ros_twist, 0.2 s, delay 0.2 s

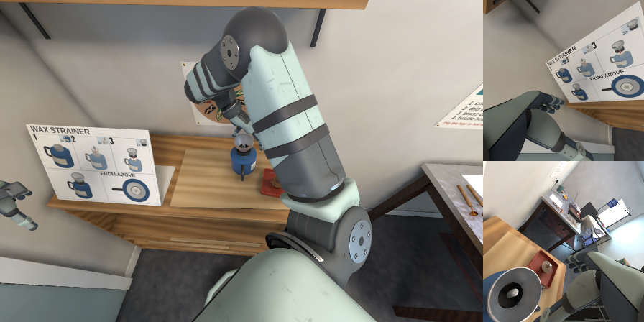R 402 -370 219, 0 0 -100, -92 -39 0, 81, tips 12 -16 101, 18 95 101, 4 95 103, -11 94 100. L 532 175 298, 0 0 -100, -100 0 0, 81, tips 13 10 103, 18 -89 104, 3 -89 105, -11 -90 102. Base. Head -44 52. Camera 110 -52 660, 44 -42 -79, -69 -72 0

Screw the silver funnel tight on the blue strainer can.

right_twist: {linear: {x: -0.180, y: 0.086, z: 0.065}, angular: {x: 0.00, y: 0.00, z: 0.00}}
right_gripper: {position: 0.081}
right_thumb: {thumb_x: 0.000, thumb_y: 0.006, thumb_z: 0.000}
right_index: {index_x: 0.000, index_y: 0.000, index_z: 0.000}
right_middle: {middle_x: 0.000, middle_y: 0.000, middle_z: 0.000}
right_ring: {ring_x: 0.000, ring_y: 0.000, ring_z: 0.000}
left_twist: {linear: {x: 0.000, y: 0.000, z: 0.000}, angular: {x: 0.00, y: 0.00, z: 0.00}}
left_gripper: {position: 0.081}
left_thumb: {thumb_x: 0.000, thumb_y: 0.000, thumb_z: 0.000}
left_index: {index_x: 0.000, index_y: 0.000, index_z: 0.000}
left_middle: {middle_x: 0.000, middle_y: 0.000, middle_z: 0.000}
left_ring: {ring_x: 0.000, ring_y: 0.000, ring_z: 0.000}
cmd_vel: {linear: {x: 0.000, y: 0.000}, angular: {z: 0.00}}
head: {pan: 0.00, tilt: 0.00}
